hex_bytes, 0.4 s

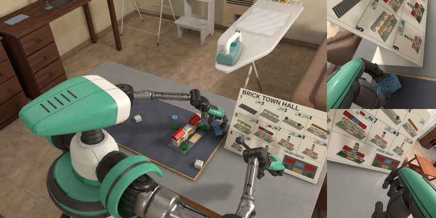R 334 1046 807, 0 100 1, 88 0 48, 19, tips 17 23 106, 17 70 108, 6 43 74, -10 40 66, -21 39 60. L 180 1098 1150, 0 100 1, -99 0 -14, 26, tips 16 -27 124, 23 -68 125, 6 -68 125, -10 -40 61, -21 -40 55. Base. Camera 1148, -5 64 77, 100 8 0

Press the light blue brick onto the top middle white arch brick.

800800800800800800CDE8008008008008008008008008008008008008008008007C8B3D556812812CC7E198008008008008008008008008008017FB7EC7FE7F97F3800800800
